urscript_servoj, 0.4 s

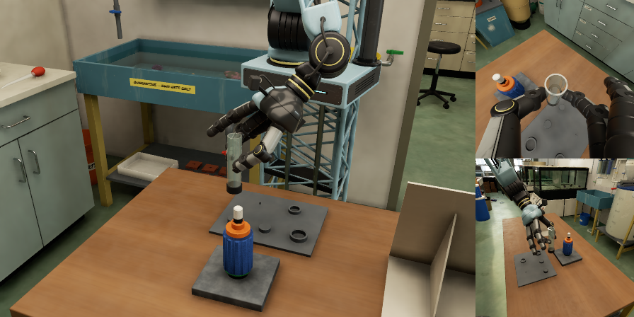R joints -12 29 27 126 -83 55 -130, 631 179 1061, 55 -43 -72, -59 -80 3, 22, tips 0 -25 175, 30 99 175, 0 20 177, -30 100 175. Torso joints 580. Camera 1315 644 1477, -74 -50 -45, -56 83 0
servoj([-0.2168, 0.5099, 0.4714, 2.1930, -1.4553, 0.9615, -2.2743])
rq_move(218)
set_thumb([0.000, -0.025, 0.175])
set_index([0.030, 0.099, 0.175])
set_middle([0.000, 0.020, 0.177])
set_ring([-0.030, 0.100, 0.175])
set_torso([0.580])

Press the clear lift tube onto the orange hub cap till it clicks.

servoj([-0.2239, 0.5345, 0.4896, 1.9925, -1.3670, 0.9850, -2.5085])
rq_move(242)
set_thumb([0.000, -0.002, 0.166])
set_index([0.030, 0.095, 0.177])
set_middle([0.000, -0.015, 0.160])
set_ring([-0.030, 0.098, 0.175])
